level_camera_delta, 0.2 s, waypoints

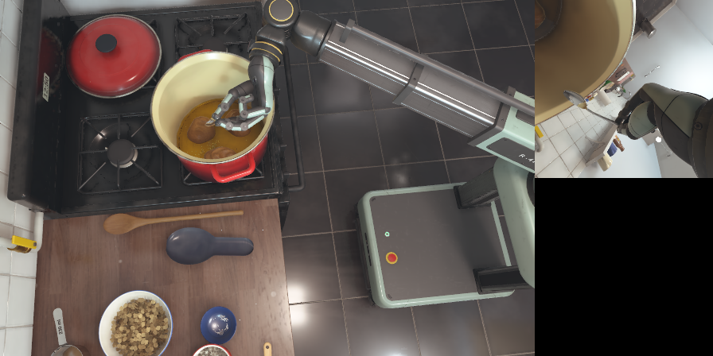R -83 730 340, -81 -10 -58, 51 37 -78, 0, tips 14 40 124, 23 51 125, 6 53 126, -11 43 56. Camera 1059, 1 96 29, 100 -1 0

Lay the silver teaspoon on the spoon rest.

R507487474514498509500t502511496i498492497m499496498r500500500
